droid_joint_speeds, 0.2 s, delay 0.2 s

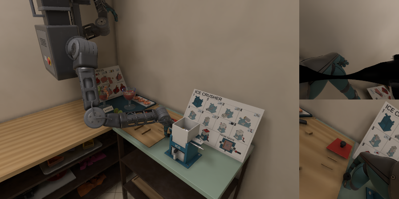R joints -16 25 22 93 47 -55 -24, 414 -485 879, -2 8 -100, 100 3 -2, 16, tips 15 26 125, 15 70 125, 6 43 74, -10 41 66. L joints 103 -20 53 87 -64 -115 -54, 532 393 1544, 0 0 -100, -100 0 0, 96, tips 15 12 123, 21 -106 124, 4 -106 125, -13 -107 122. Torso joints 616. Base. Camera -262 -1113 1551, 57 70 -42, 77 -63 0

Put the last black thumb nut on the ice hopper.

[0.00, 0.00, 0.00, 0.00, 0.00, 0.00, 0.00, 1.00, 0.000, 0.019, -0.002, 0.000, -0.013, -0.001, 0.000, 0.000, 0.000, 0.000, 0.000, 0.000, 0.00, 0.00, 0.00, 0.00, 0.00, 0.00, 0.00, 0.00, 0.000, 0.000, 0.000, 0.000, 0.000, 0.000, 0.000, 0.000, 0.000, 0.000, 0.000, 0.000, 0.000, 0.000, 0.000, 0.00]
